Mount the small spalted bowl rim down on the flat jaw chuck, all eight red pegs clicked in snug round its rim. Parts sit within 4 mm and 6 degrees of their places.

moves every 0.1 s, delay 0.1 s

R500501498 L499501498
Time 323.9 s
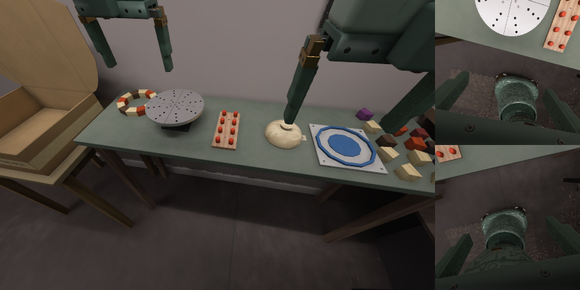C549 R540535291501600501599499485110e604493257 L461537333499600500599501485110e405499288

R499500498
B501501500
B503502501
L500500498 B505502501
B506503501
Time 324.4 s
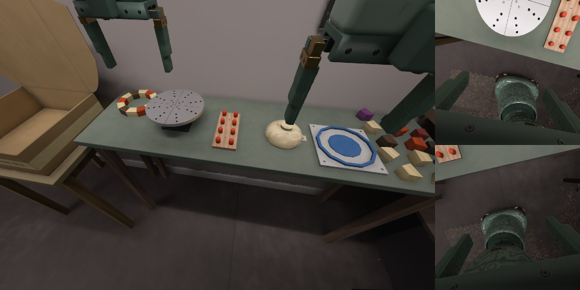C549 R540535291501600501599499485110e604493258 L461537334499600500599501485110e404500288

B507504501
B508505501
B509506502
B511506502
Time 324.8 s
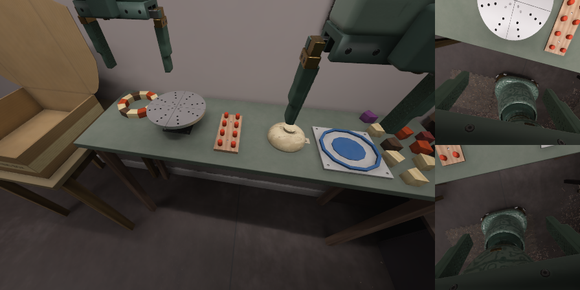C549 R540535291501600501599499485110e605493257 L461537333499600500599501485110e404499288

B512507502
B513507502
B514508502
B515509503
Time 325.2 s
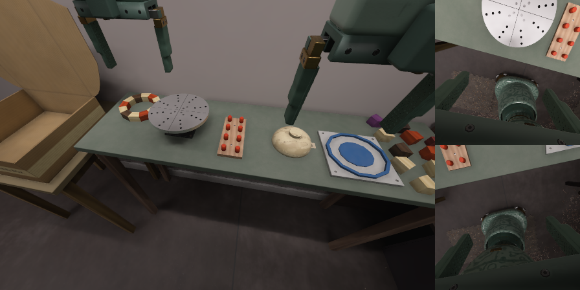C549 R540535291501600501599499485110e604493257 L461537333499600500599501485110e404499288

B516510503
B517510503
B518510503
B518510503
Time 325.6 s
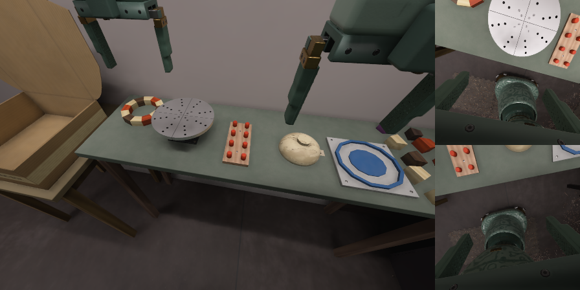C549 R540535291501600501599499485110e605493257 L461537333499600500599501485110e405499288

B518510503
B519511503
B519511503
B520511503
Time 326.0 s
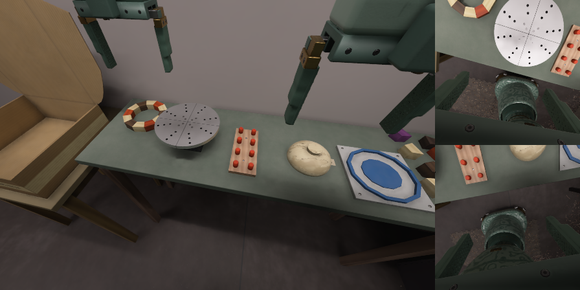C549 R540535291501600501599499485110e604493257 L461537333499600500599501485110e404499288

B520511504
B520512504
B519512503
B519511503
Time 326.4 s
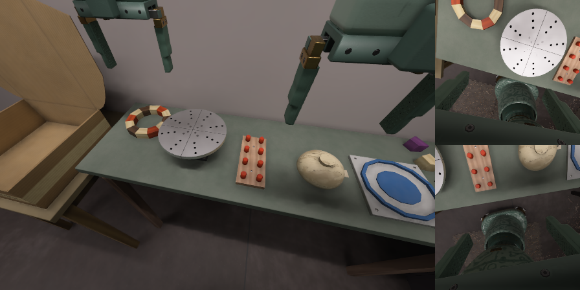C549 R540535291501600501599499485110e604493257 L461537333499600500599501485110e404499288

B519511503
B519511503
B518510503
B518510504
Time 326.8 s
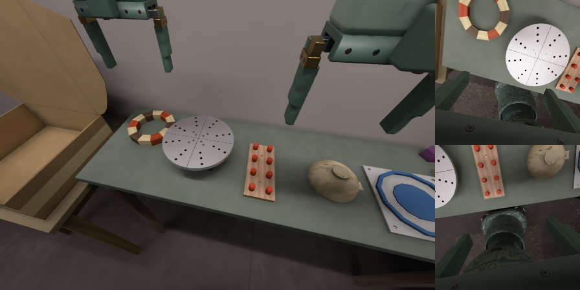C549 R540535291501600501599499485110e604493257 L461537333499600500599501485110e404499288

B517510503
B516509503
B515509503
B515508502
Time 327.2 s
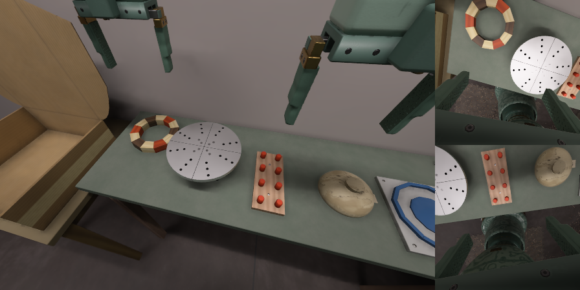C549 R540535291501600501599499485110e605493257 L461537333499600500599501485110e405499288

B514508502
B512507502
B511506502
B510506502
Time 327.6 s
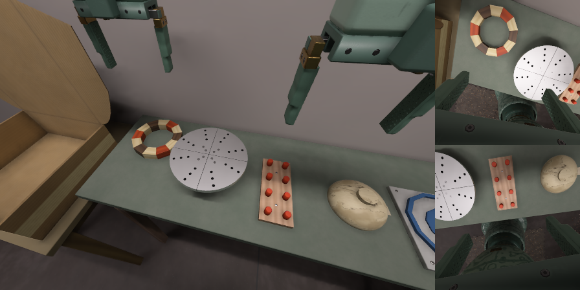C549 R540535291501600501599499485110e605493257 L461537333499600500599501485110e404499287

B509505502
B507504501
B506504501
B505503501
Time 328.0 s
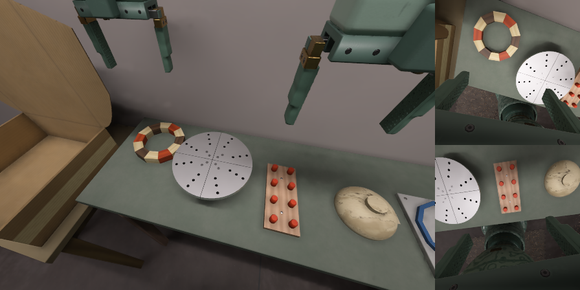C549 R540535291501600501599499485110e605493257 L461537333499600500599501485110e405499288

B504502501
hold
hold
hold
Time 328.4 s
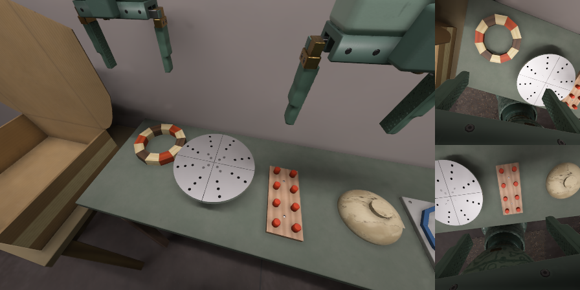C549 R540535291501600501599499485110e605493257 L461537333499600500599501485110e404499288

R510503497 L496507492
R522507496500501500497 L492514485
R534514494500502500500 L486520477
R540522493500503500491 L482525471
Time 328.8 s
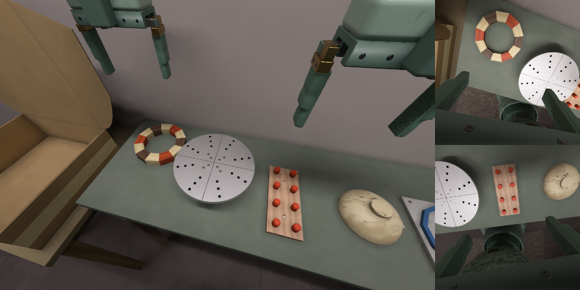C549 R545537290501600501599499484110e609495255 L460540331499600500599501485110e401501287

R542530493500503500500 L477529469
R542535493500503500494 L474529468
R540537493500504500500 L471528469
R538539493500504500494 L469527470
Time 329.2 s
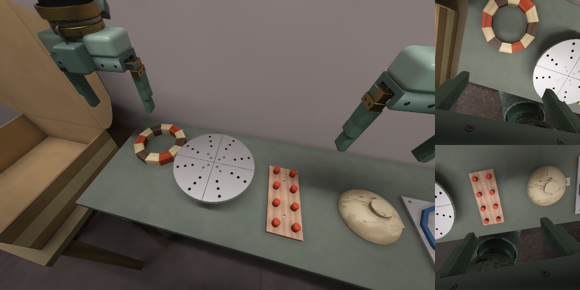C549 R563549288500600501598500480095e623505244 L451552318500600501599501485110e387509280

R536541494499504499500 L466527472
R534542494500503499493 L464525473
R533543494500503500500 L462524475
R532542494500503500500 L462521477
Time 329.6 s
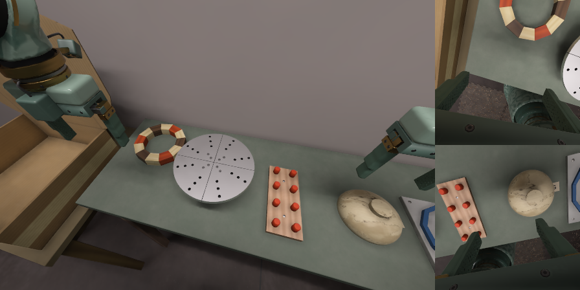C549 R579566286500600501597500475082e632518233 L436563306500600501599500485110e374521267

R529541495500504499500 L464518480
R525538496500504499500 L467515483
R518529497 L474510488
R511518498500501500497 L482506492
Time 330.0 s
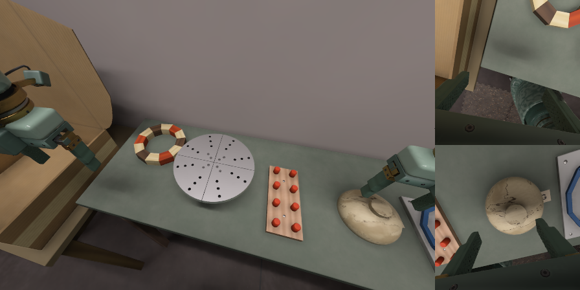C549 R592584285500600500595500470082e636529223 L422572298500600501599500485110e365532251

R505509498500501500497 L491503496
R502503498
hold
hold
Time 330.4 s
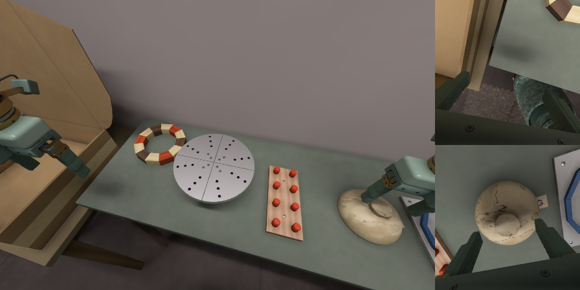C549 R595589284500600500595500468079e637531221 L417574297499600500599501485110e363535246

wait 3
L499499497
R500500497 L499499496
hold
hold
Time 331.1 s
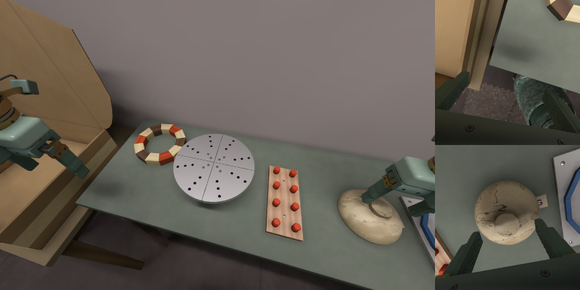C549 R595589284500600500595500468079e637531221 L417574296499600500599501485110e363535246

hold
R500504499
R500509500
R500513500
R500513499
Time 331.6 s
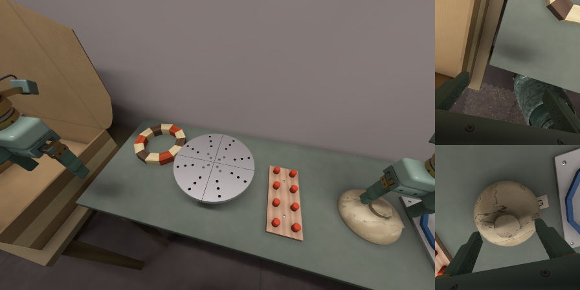C549 R595591284500600500595500468079e637531221 L417573296499600500599501485110e363535246

R500509498
R500504498
hold
hold
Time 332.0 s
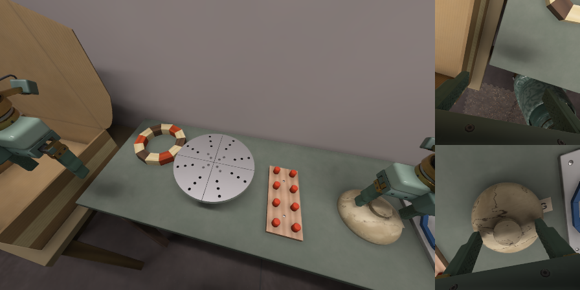C549 R595595285500600500595500468079e637532222 L417573296499600500599501485110e363535246

R500500498500500500460
R500500498500500500460
R500500499500500500460
R500500499500500500460
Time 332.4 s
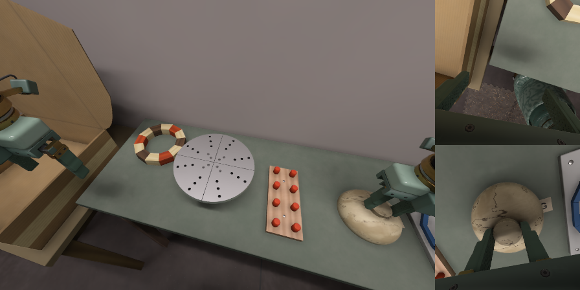C549 R595595285500600500595500468039e637532222 L417573296499600500599501485110e363535246

R500499498
R498493498
R494486500
R480482504e493485531
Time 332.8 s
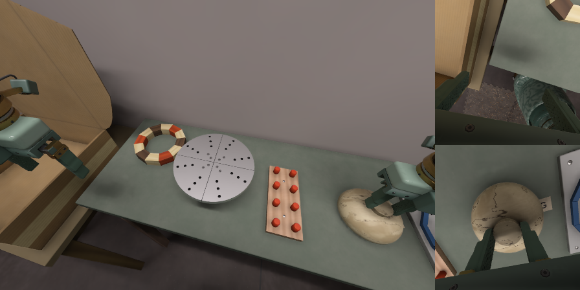C549 R594593285500600500595500468039e637532222 L417573296499600500599501485110e363535246

R467480508 L499499498
R458478511
R453478511
R451478512
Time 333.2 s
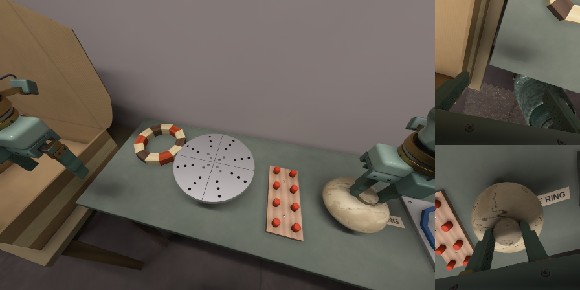C549 R580584289501600500595499468039e633525233 L417573296499600500599501485110e363535246

R450479512
R450480513
R450482513
R448483513
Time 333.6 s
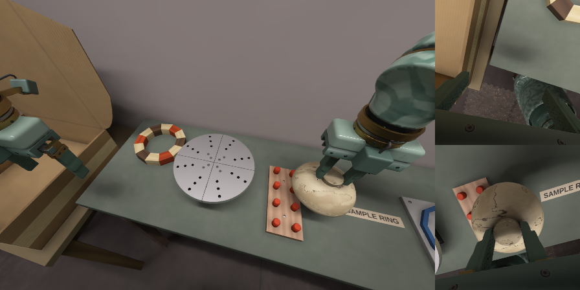C549 R559575295501600500595499468039e623518252 L417573296499600500599501485110e363535246

R448484512
R448486513
R447487513
R447490514
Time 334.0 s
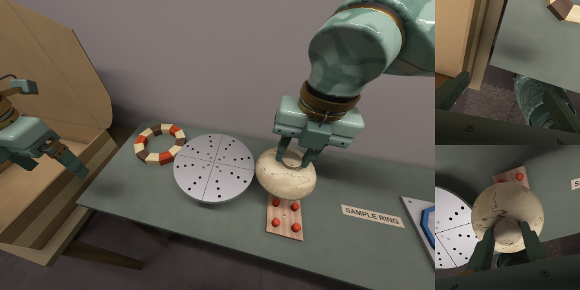C549 R536568301501600500595499468039e605512269 L417573296499600500599501485110e363535246

R448493514
R448498513
R449503513
R454508512
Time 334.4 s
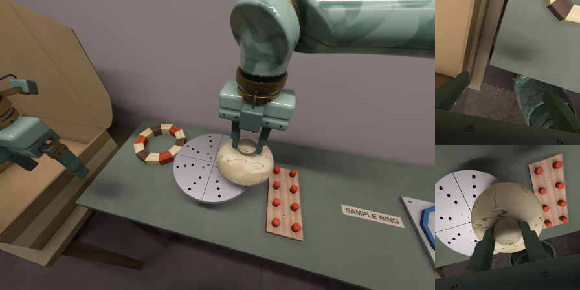C549 R514566307501600500595499468039e585509279 L417573296499600500599501485110e363535246

R463511509
R476512506
R486510504
R493506501
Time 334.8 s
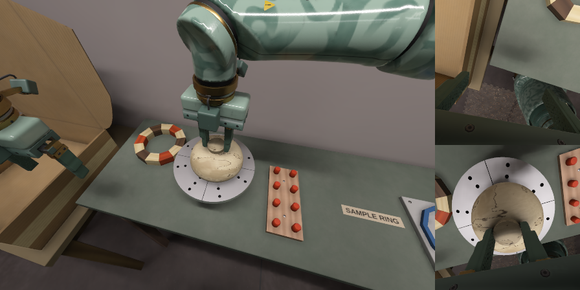C549 R500570311501600500595499468039e569512284 L417573296499600500599501485110e363535246

hold
hold
hold
hold
R501504499
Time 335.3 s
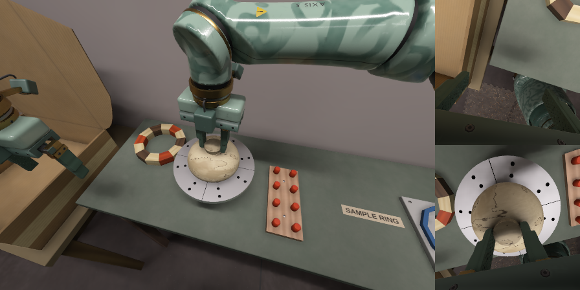C549 R499571312500600500595500468039e567513285 L417573296499600500599501485110e363535246

R501507499
R500508498
R500506498
R500505498500499500500
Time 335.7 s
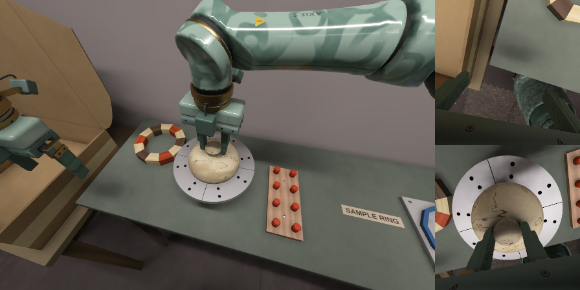C549 R499574312500600500595500468039e567514285 L417573296499600500599501485110e363535246

R500504498
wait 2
R500502498
R500502498500500500540
R500502498500500500540
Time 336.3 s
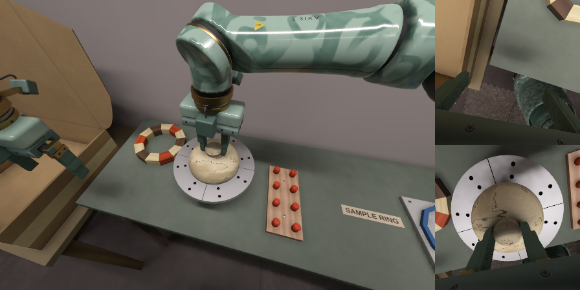C549 R499574312500600500595500469039e567514285 L417573296499600500599501485110e363535246

R500501498500500500532
hold
R500499498
R500494498
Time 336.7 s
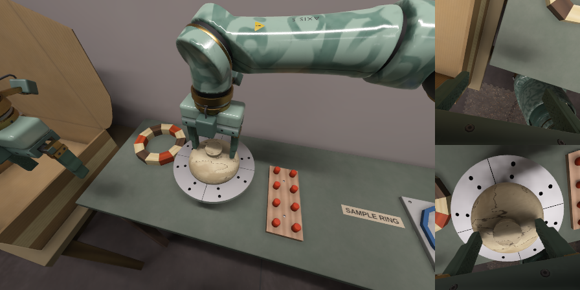C549 R499575312500600500595500469080e567515285 L417573296499600500599501485110e363535246

R501488497
R508484491
R517483483
R525491476500497500500
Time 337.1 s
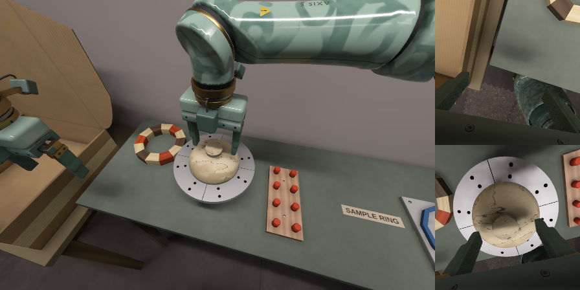C549 R501570311500600501595500469080e569512284 L417573296499600500599501485110e364535246

R528502472500494500500
R529511471499489500500
R529515472499484500490
R527519473499482500500
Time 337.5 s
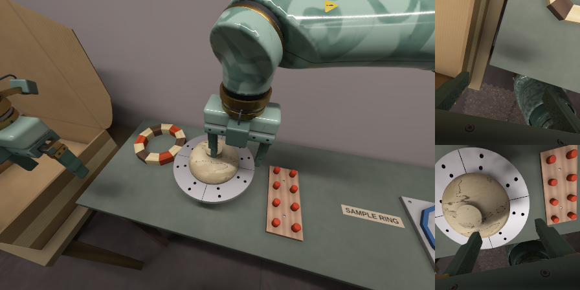C549 R512569300500600501598500478080e583511281 L417573296499600500599501485110e363535246

R527522473500482500485
R525524475500482500500
R524526476499482499489
R522527477499482499500
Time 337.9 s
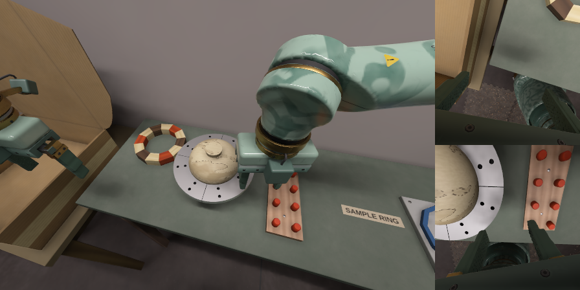C549 R524578290499600501600501505059e595515277 L417573296499600500599501485110e363535246

R520528479500482500489
R516526483500484500500
R512522487500487500500
R508516490500491500500
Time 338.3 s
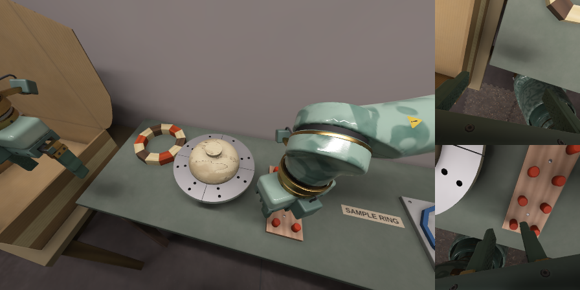C549 R533590282500600500595500531037e603520273 L417573296499600500599501485110e363535246

R505511493500496500500
R501506496
hold
hold
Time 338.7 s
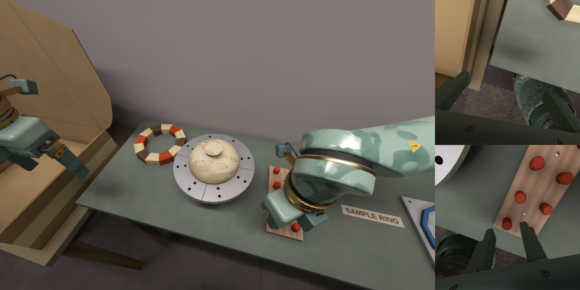C549 R535595279500600500592500539037e606523272 L417573296499600500599501485110e363535246

hold
hold
hold
R499501499
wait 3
R499506497
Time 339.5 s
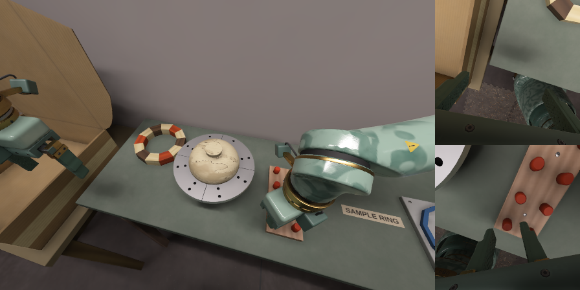C549 R535595279500600500592500539037e605523272 L417573296499600500599501485110e363535246

R499511496500499500500
R499515497
R499516498
R500511498
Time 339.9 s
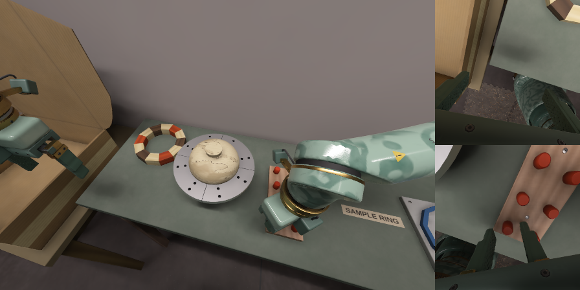C549 R535600279500600500592500540037e605525273 L417573296499600500599501485110e363535246

R500505498
R499502498
hold
hold
R500501498500500500463
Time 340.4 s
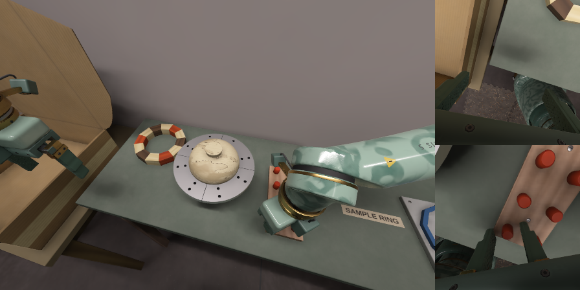C549 R535602279500600500592500540037e605527274 L417573296499600500599501485110e363535246

hold
hold
hold
R499499498
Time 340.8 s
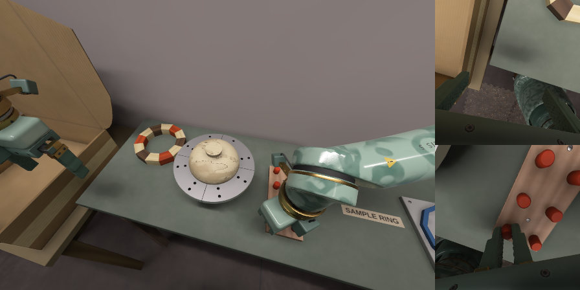C549 R536602279500600500592500540014e605527274 L417573296499600500599501485110e363535246

R499491498
R497482499500501499500
R488472504500502499500
R478465508500504500500
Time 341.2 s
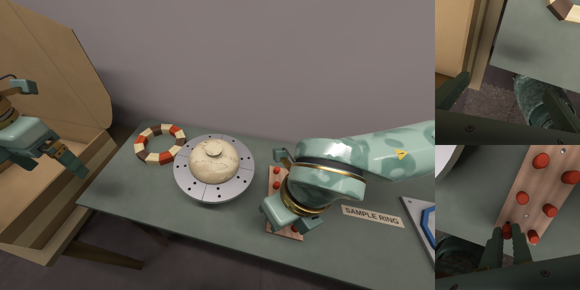C549 R535597279500600500592500539014e605525273 L417573296499600500599501485110e363535246

R469465511500507500500
R464469513500510500500
R459474515500511500500
R457480515500511501500
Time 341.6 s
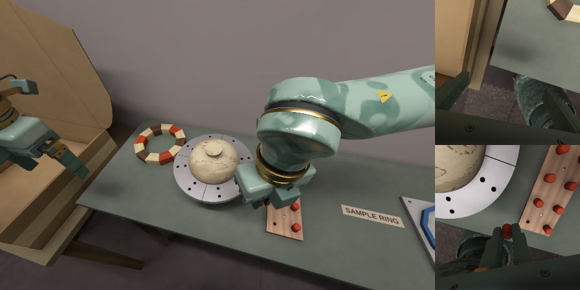C549 R521582285501600500596499528014e594516278 L417573296499600500599501485110e363535246

R459488515500510501500
R463496514500508501500
R474504509
R484507505501501500500
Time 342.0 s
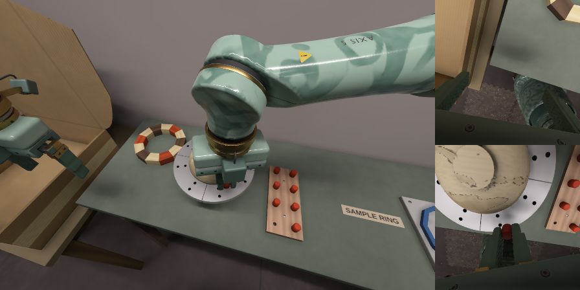C549 R504577291500600499599500515014e577513283 L417573296499600500599501485110e364535246

R493506501
R498503499
hold
hold
